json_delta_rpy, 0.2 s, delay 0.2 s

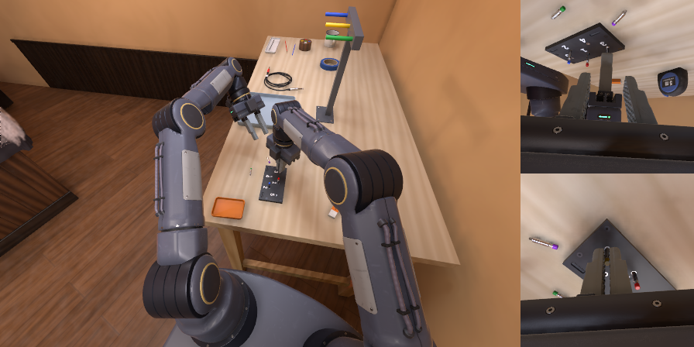R 518 171 38, 0 0 -100, -42 -91 0, 5. L 565 272 119, -30 -64 -71, 91 -42 0, 36. Camera 42 33 626, 56 26 -79, 41 -91 0

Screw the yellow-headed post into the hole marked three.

{"right": {"position": {"x": -0.2, "y": -0.2, "z": -0.3}, "rotation": {"roll": 0.0, "pitch": 0.0, "yaw": -10.5}, "grip": 0.00}, "left": {"position": {"x": -9.6, "y": 13.2, "z": 2.7}, "rotation": {"roll": 0.4, "pitch": 0.3, "yaw": 0.5}}}
